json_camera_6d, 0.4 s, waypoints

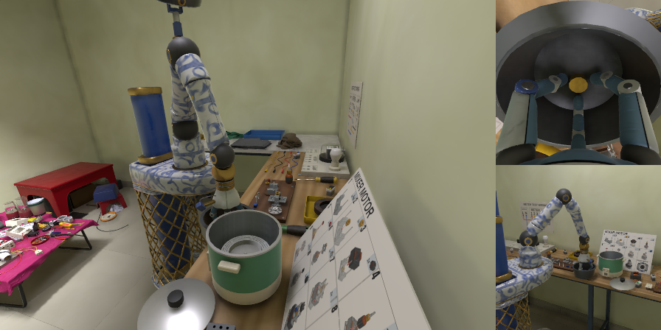R -64 209 742, 5 94 34, -15 -33 93, 41, tips 0 -28 146, 25 15 146, -25 15 146. Base. Camera 467, -5 -94 -33
{"arm": {"position": [-0.064, 0.209, 0.742], "rotation": [-0.988, 0.093, -0.122, -0.146, -0.328, 0.934], "gripper": 0.041, "thumb": [0.000, -0.028, 0.146], "index": [0.025, 0.015, 0.146], "middle": [-0.025, 0.015, 0.146]}, "base": [0.000, 0.000, 0.000]}

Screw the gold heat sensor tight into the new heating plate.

{"arm": {"position": [-0.062, 0.216, 0.744], "rotation": [-0.988, 0.093, -0.123, -0.147, -0.327, 0.934], "gripper": 0.029, "thumb": [0.000, -0.020, 0.146], "index": [0.020, 0.012, 0.146], "middle": [-0.020, 0.012, 0.146]}, "base": [0.000, 0.000, 0.000]}
